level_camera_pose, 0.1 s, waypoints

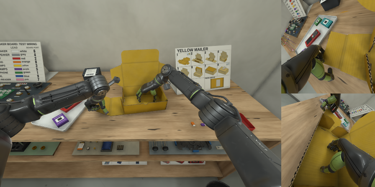R 39 461 505, -1 100 1, -100 -1 5, 74, tips 15 1 124, 21 90 126, 3 91 125, -12 91 122, -27 92 108. L -211 448 402, 11 99 -9, 80 -15 -58, 31, tips 16 -16 107, 16 -80 108, 6 -43 74, -10 -40 66, -21 -39 59. Base. Head 0 39. Camera 478, 0 63 78, 100 0 0
R510615376499600501400499505074t500500500i500500500m500500500r500500500l500500500 L447612350511599491580485442031t500500500i500500500m500500500r500500500l500500500 B500500500 E500500

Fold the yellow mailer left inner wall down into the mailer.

R511620376501600500400501505059t500506501i500499501m501499500 L454607351510599489574485434029i500503499m500500499r500500499 B500500501 E504503
